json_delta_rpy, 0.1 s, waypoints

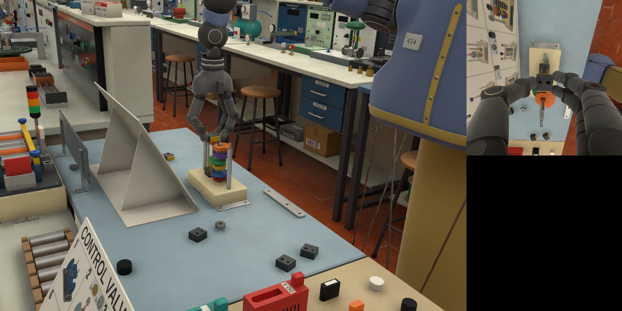R 667 -250 166, -1 -1 -100, -100 0 1, 26, tips 0 -24 176, 15 24 178, -15 24 177. Base. Camera 1208 801 567, -47 -80 -37, -87 49 3

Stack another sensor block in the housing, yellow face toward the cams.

{"arm": {"position": {"x": -0.6, "y": 0.0, "z": -40.1}, "rotation": {"roll": 0.1, "pitch": 0.0, "yaw": 0.1}, "grip": 0.08, "thumb": {"thumb_x": 0.0, "thumb_y": 17.6, "thumb_z": -6.5}, "index": {"index_x": 0.0, "index_y": -15.8, "index_z": -5.0}, "middle": {"middle_x": 0.0, "middle_y": -13.1, "middle_z": -4.2}}, "base": {"forward": 0.0, "left": 0.1, "turn_left": 0.0}}
